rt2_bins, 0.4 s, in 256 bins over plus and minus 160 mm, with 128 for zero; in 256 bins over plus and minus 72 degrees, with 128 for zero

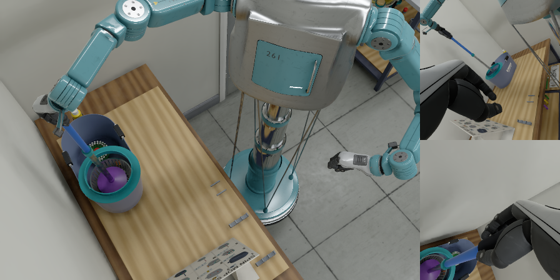R 524 -564 735, -6 1 -100, -8 -100 0, 22, tips 12 23 124, 22 56 124, 4 63 125. L 300 241 485, 1 -34 -94, -7 94 -34, 2, tips 15 -34 124, 16 -59 125, 6 -44 74. Base. Camera 956 50 1775, -43 -16 -89, -31 95 -2

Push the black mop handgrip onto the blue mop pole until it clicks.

0 128 130 128 127 127 123 237 128 128 128 128 128 128 128 128 128 128 128 128 128 128 128 249 128 128 128 128 128 128 128 128 128 128 128 128
